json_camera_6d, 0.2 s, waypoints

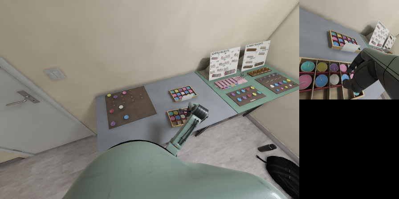R 312 111 811, 2 60 80, 38 -74 55, 12, tips 19 34 149, 20 78 150, 8 53 90, -13 48 79. Base. Head -20 52. Camera 1635, 0 -62 -79
{"arm": {"position": [0.312, 0.111, 0.811], "rotation": [-0.924, -0.296, 0.242, 0.382, -0.743, 0.549], "gripper": 0.012, "thumb": [0.019, 0.034, 0.149], "index": [0.020, 0.078, 0.150], "middle": [0.008, 0.053, 0.090], "ring": [-0.013, 0.048, 0.079]}, "base": [0.000, 0.000, 0.000], "head": [-0.350, 0.906]}

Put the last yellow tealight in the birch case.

{"arm": {"position": [0.262, 0.097, 0.821], "rotation": [-0.940, -0.269, 0.210, 0.342, -0.754, 0.561], "gripper": 0.012, "thumb": [0.019, 0.034, 0.149], "index": [0.020, 0.078, 0.150], "middle": [0.008, 0.053, 0.090], "ring": [-0.013, 0.048, 0.080]}, "base": [0.000, 0.000, 0.000], "head": [-0.348, 0.907]}
